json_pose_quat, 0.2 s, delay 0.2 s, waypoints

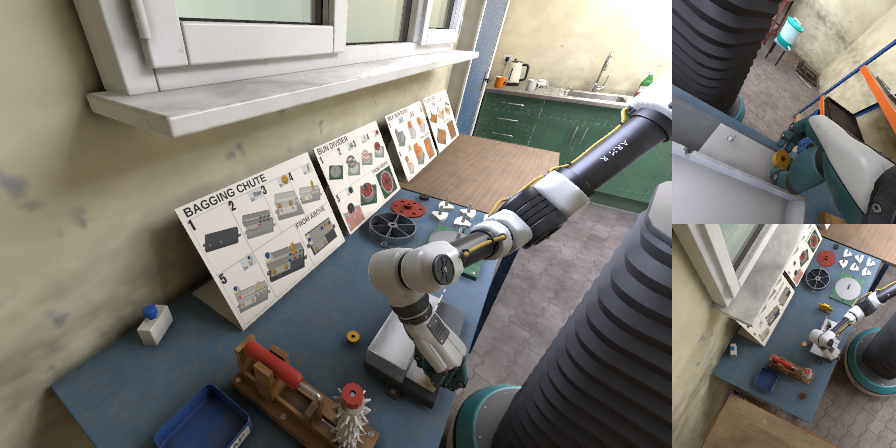R 430 -314 52, 0 0 -100, -14 99 0, 32, tips 15 24 124, 24 72 125, 6 72 125, -10 40 66, -21 39 60. Base. Camera 798 -218 586, -59 -59 -55, -73 69 4
{"arm": {"position": [0.430, -0.314, 0.052], "rotation": [0.001, -0.069, 0.998, 0.000], "gripper": 0.032, "thumb": [0.015, 0.024, 0.124], "index": [0.024, 0.072, 0.125], "middle": [0.006, 0.072, 0.125], "ring": [-0.010, 0.040, 0.066], "little": [-0.021, 0.039, 0.060]}, "base": [0.000, 0.000, 0.000]}

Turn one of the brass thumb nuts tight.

{"arm": {"position": [0.431, -0.314, 0.052], "rotation": [0.000, -0.058, 0.998, 0.000], "gripper": 0.022, "thumb": [0.015, 0.028, 0.124], "index": [0.024, 0.065, 0.125], "middle": [0.006, 0.065, 0.125], "ring": [-0.010, 0.040, 0.065]}}
